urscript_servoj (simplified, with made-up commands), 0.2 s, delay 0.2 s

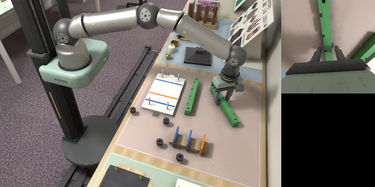R joints -11 69 -30 45 29 71 48, 753 6 28, 0 0 -100, -85 -53 0, 45. Torso joints 531. Camera 661 -758 754, -25 66 -71, 94 33 -2
servoj([-0.1913, 1.2102, -0.5163, 0.7781, 0.5085, 1.2472, 0.8341])
rq_move(151)
set_torso([0.531])

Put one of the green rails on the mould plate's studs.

servoj([-0.1908, 1.2179, -0.5138, 0.7798, 0.5095, 1.2372, 0.8336])
